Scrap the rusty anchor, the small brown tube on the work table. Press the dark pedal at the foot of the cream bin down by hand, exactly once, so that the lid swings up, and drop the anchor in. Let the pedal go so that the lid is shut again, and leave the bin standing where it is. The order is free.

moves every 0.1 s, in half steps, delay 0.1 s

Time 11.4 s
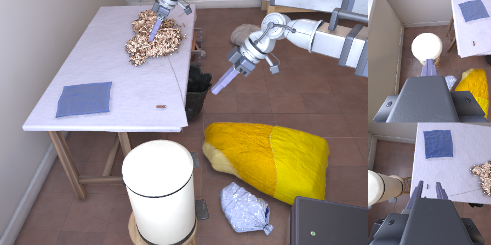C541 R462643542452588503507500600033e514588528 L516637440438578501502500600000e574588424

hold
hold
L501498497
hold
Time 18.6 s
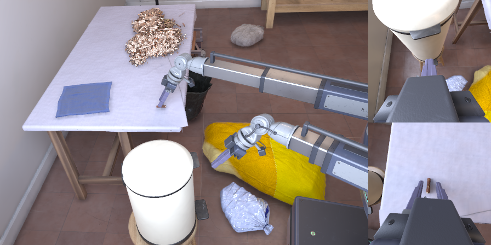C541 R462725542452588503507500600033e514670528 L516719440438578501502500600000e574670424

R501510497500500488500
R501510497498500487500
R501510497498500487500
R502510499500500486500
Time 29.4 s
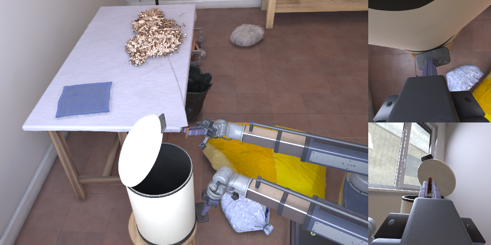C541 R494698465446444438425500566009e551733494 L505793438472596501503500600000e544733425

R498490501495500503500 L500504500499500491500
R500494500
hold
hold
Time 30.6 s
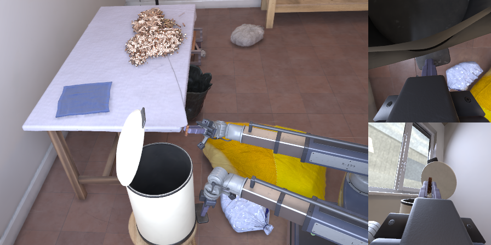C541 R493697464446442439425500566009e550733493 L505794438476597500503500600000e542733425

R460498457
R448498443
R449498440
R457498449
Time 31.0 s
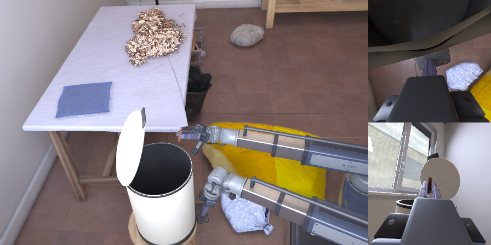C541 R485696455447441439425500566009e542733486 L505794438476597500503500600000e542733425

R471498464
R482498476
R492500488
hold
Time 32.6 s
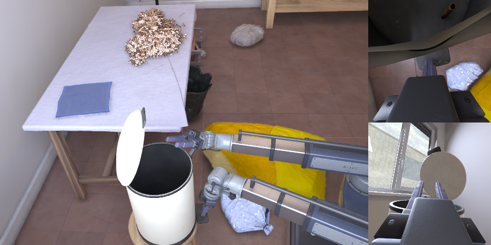C541 R480696450446441439425500566032e538733481 L505794438476597500503500600000e542733425

R503498501
R510498512
R522498526
R539498549 L500494500501498504500
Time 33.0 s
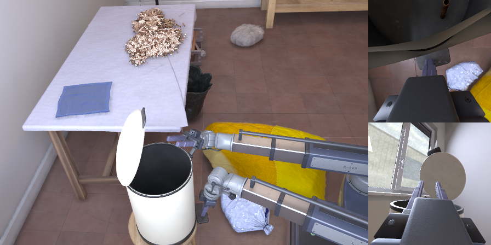C541 R482696452446441439425500566032e540733483 L505794438476597500503500600000e542733425

R554498565 L500490500500498512500
R564498573 L501484502501498521500
R563498567 L503482501500500526500
R550498551 L503478501500500526500
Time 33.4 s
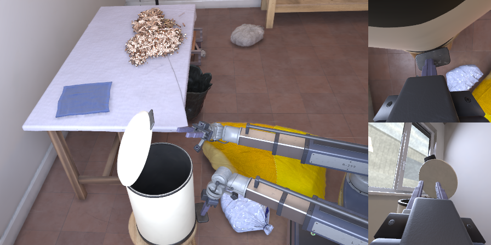C541 R493697464446442439425500566032e550733494 L505792438465594500502500600000e548733425

R534498533 L502478499501500523500
R516496513 L500480500500500519500
R506498506 L500482500501500516500
L500486500500500512500
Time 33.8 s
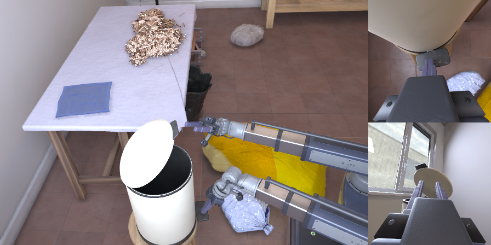C541 R497697469446442439425500566032e554733497 L505788438453588500502500600000e556733424

R500498500 L502488499501500509500
L502490499500500507500
L500490500500500507500
L500492500500500507500
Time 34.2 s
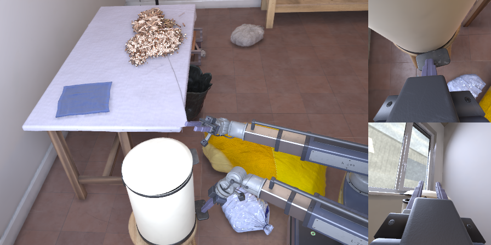C541 R497696469446442439425500566032e554733497 L506786438448585501502500600000e559733424

L500492500500500507500
L502490499500500507500
L500488500501500509500
L500490500
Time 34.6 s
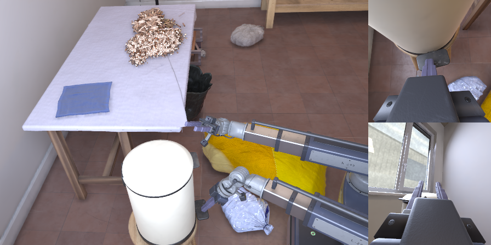C541 R497696469446442439425500566032e554733497 L506785438444583501502500600000e561733424

hold
hold
hold
hold
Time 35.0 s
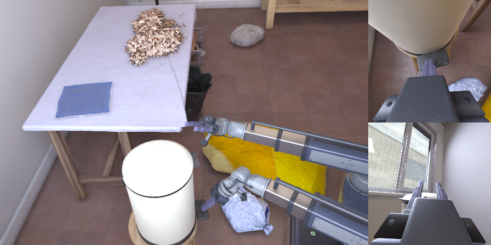C541 R497696469446442439425500566032e554733497 L506784438443582501502500600000e562733424

hold
hold
hold
R505498504500500500540 L514498496500500500540
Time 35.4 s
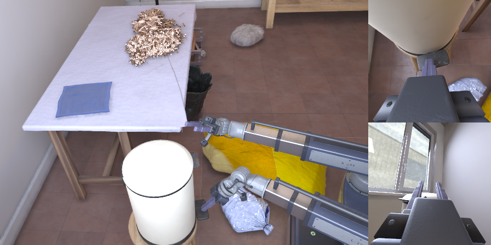C541 R497696469446442439425500566032e554733497 L506784438443582501502500600000e562733424

R510498512500500500540 L533498488500502500540
R519498521500500500540 L560498475499502498540
R526498529500500500540 L580500465499504498540
R529498529500500500540 L591500460499504498540
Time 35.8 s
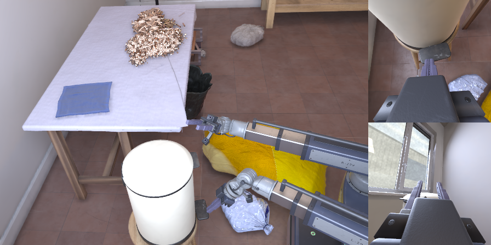C541 R500696473446442439425500566046e556733500 L515784434443582501503501600009e571733419

R529498529500500500533 L585502461499504498540
R521498522 L565502472499502498540
R513498516 L542500480499502498540
R506498506 L520500490500500500540
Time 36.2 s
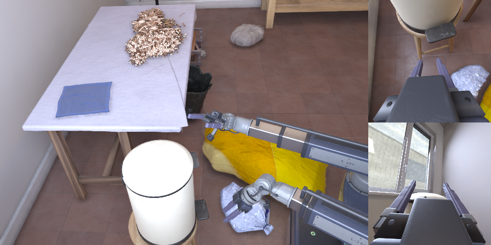C541 R504696477446442439425500566079e560733504 L528785429444583502505501600045e583733413

L508500495500500500535
hold
R500498500
hold
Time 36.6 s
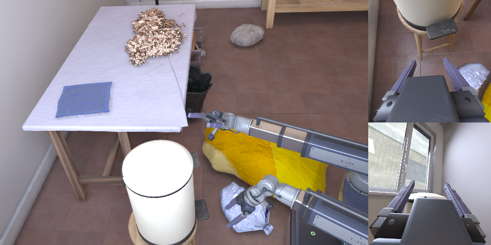C541 R505696477446442439425500566079e560733504 L529785428444583502505501600080e584733412

hold
hold
hold
hold
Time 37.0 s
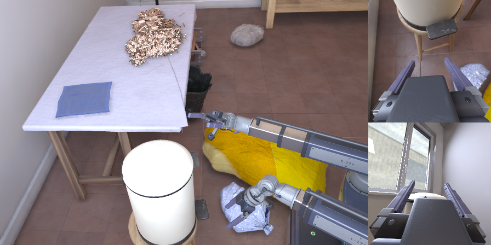C541 R505696477446442439425500566079e560733504 L529785428444583502505501600080e584733412

L500498500
hold
hold
hold
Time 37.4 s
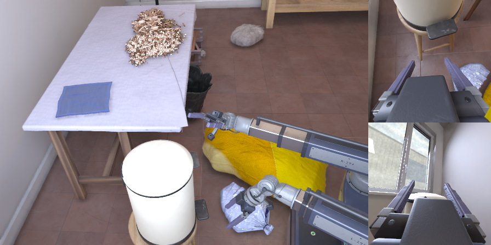C541 R505696477446442439425500566079e560733504 L529785428444583502505501600080e584733412

hold
hold
hold
hold
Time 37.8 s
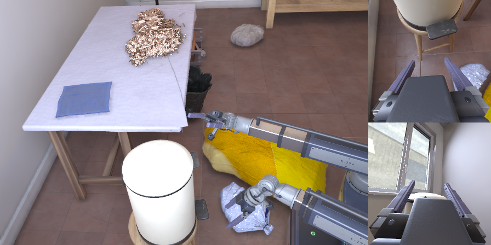C541 R505696477446442439425500566079e560733504 L529785428444583502505501600080e584733412

hold
hold
hold
hold
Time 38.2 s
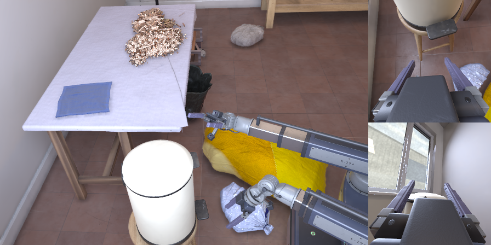C541 R505696477446442439425500566079e560733504 L529785428444583502505501600080e584733412

done
